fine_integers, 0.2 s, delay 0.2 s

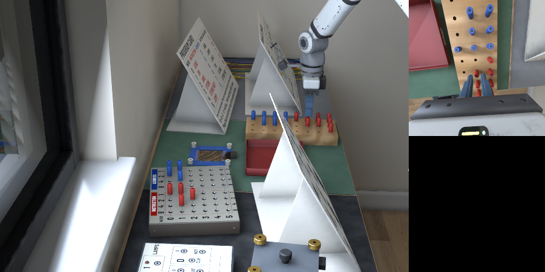R 351 -498 88, 0 0 -100, -12 -99 0, 18. Base. Camera 703 1344 880, -1 -90 -43, -100 2 0
35106,-49774,8803,31326,-1864,2,1768,0,0,0

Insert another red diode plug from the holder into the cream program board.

35106,-49775,6255,31330,-1863,-4,1768,-2,0,0
